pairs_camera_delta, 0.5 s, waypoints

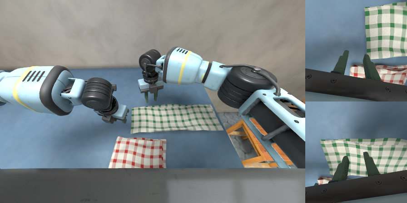R -8 -11 545, 0 72 69, 95 -22 22, 36. L -151 84 470, 2 51 86, 97 19 -13, 36. Base. Head 0 52. Camera 1307, 0 -62 -78

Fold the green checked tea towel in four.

R: position x=-84 y=+23 z=+0 rotation rx=-0.6 ry=+10.0 rz=+10.1 | L: position x=+37 y=+26 z=-1 rotation rx=+2.0 ry=-9.1 rz=-12.9 | base forward=+0 left=+0 turn_left=+0.0 | head pan=-0.1 tilt=-0.1
